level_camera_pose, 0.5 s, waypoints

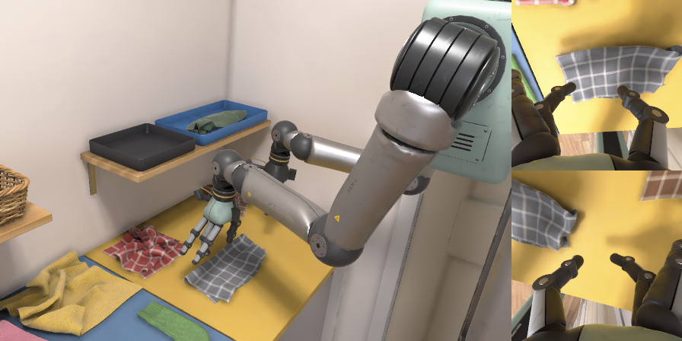R 90 630 1166, -10 99 1, 13 0 99, 40, tips 0 -30 145, 23 103 129, 0 28 146, -23 102 129. L -46 649 966, -5 100 5, 66 0 75, 63, tips 0 41 144, 23 -103 129, 0 -40 147, -23 -103 129. Base. Camera 1549, 3 41 91, 100 -8 0
R523657541490599501513500599040t500500500i500500500m500500500r500500500 L489662491495600505566500575063t500500500i500500500m500500500r500500500 B500500500

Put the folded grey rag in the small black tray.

R523658541t500499499 L494671501495600504550499587064t500501500i500499500m500499500
